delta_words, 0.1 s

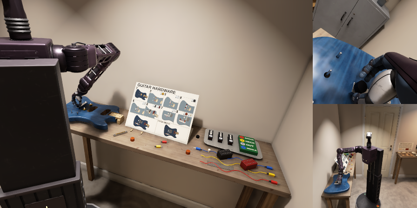R -502 571 1079, 0 100 1, -87 0 49, 29, tips 13 18 104, 20 60 106, 5 61 105, -9 33 56, -18 32 50. Base. Camera 657, 3 44 90, 100 -7 0

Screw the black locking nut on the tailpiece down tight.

R right 1 away 1 ccw 29 open 1t500500500i500500500m500500500r500500500l501500500 B500500500
